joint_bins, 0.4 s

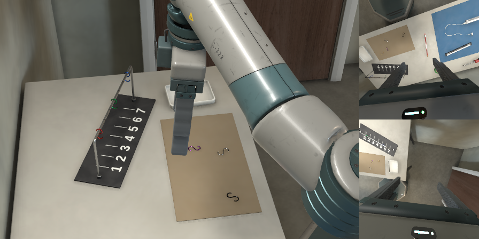R joints 100 63 -73 96 -82 115 -145, 557 -459 354, 0 0 -100, 0 -100 0, 128. L joints 89 33 -70 103 88 -108 59, 613 161 274, 9 1 -100, 15 99 3, 94. Torso joints 685. Camera 703 870 927, -9 -74 -67, -99 13 -1

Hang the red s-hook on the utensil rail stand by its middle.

129 128 127 127 128 128 128 255 146 125 91 151 101 161 80 143 127
